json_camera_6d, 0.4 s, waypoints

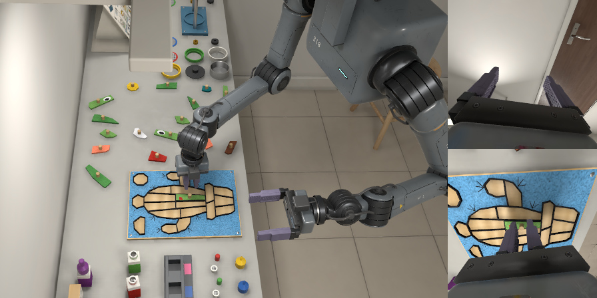R -105 109 1758, -8 65 75, 97 -11 20, 21. L 80 156 1294, -99 9 -14, 15 76 -63, 94. Base. Camera 1470, 8 -65 -75
{"right": {"position": [-0.105, 0.109, 1.758], "rotation": [-0.216, -0.749, 0.626, 0.973, -0.112, 0.202], "gripper": 0.021}, "left": {"position": [0.080, 0.156, 1.294], "rotation": [-0.050, 0.646, 0.762, 0.155, 0.758, -0.633], "gripper": 0.094}, "base": [0.000, 0.000, 0.000]}

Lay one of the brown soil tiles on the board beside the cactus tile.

{"right": {"position": [-0.101, 0.014, 1.853], "rotation": [0.014, -0.757, 0.653, 0.996, 0.067, 0.055], "gripper": 0.021}, "left": {"position": [0.080, 0.156, 1.294], "rotation": [-0.050, 0.646, 0.762, 0.155, 0.758, -0.633], "gripper": 0.094}, "base": [0.000, 0.000, 0.000]}
